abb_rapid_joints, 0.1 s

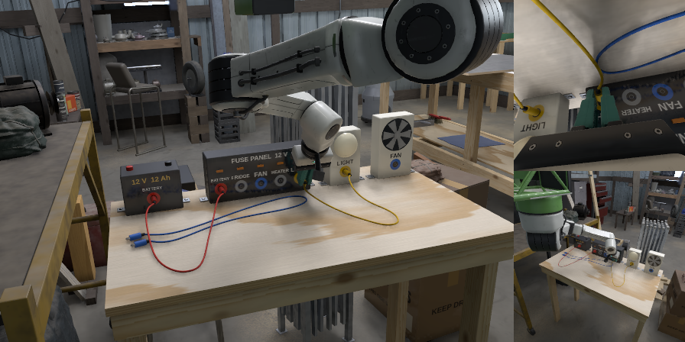R joints -36 78 106 82 -47 -53 -63, 954 -56 870, 57 -1 -82, 2 100 0, 12. Torso joints 481. Base. Camera -174 362 1318, 91 -23 -33, -26 -96 -5
MoveAbsJ [-36.4,77.6,105.9,81.8,-47.2,-52.7,-63.1], vmax, fine, tool0;
g_MoveTo 12.2;
Set_torso [480.6];
Set_base [0.0,0.0,0.0];

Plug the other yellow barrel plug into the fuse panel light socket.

MoveAbsJ [-35.5,78.0,106.1,79.9,-47.9,-51.3,-62.6], vmax, fine, tool0;
g_MoveTo 0.5;
Set_torso [479.4];
